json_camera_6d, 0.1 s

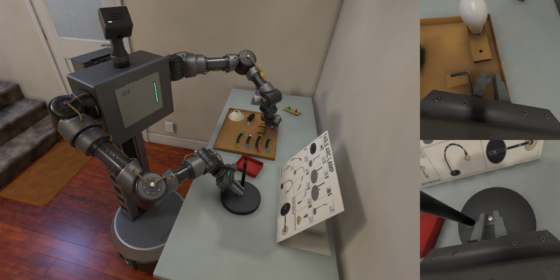R 133 223 1043, 68 67 30, -25 59 -77, 17. L 388 -86 1464, 34 40 85, 78 39 -49, 16. Base. Camera 863, 0 -79 -62
{"right": {"position": [0.133, 0.223, 1.043], "rotation": [0.693, -0.444, -0.568, -0.246, 0.594, -0.766], "gripper": 0.017}, "left": {"position": [0.388, -0.086, 1.464], "rotation": [0.531, -0.829, 0.177, 0.776, 0.391, -0.495], "gripper": 0.016}, "base": [0.000, 0.000, 0.000]}

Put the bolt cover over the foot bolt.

{"right": {"position": [0.108, 0.191, 1.023], "rotation": [0.688, -0.410, -0.599, -0.254, 0.636, -0.728], "gripper": 0.017}, "left": {"position": [0.381, -0.118, 1.428], "rotation": [0.535, -0.825, 0.184, 0.770, 0.387, -0.507], "gripper": 0.000}, "base": [0.000, 0.000, 0.000]}
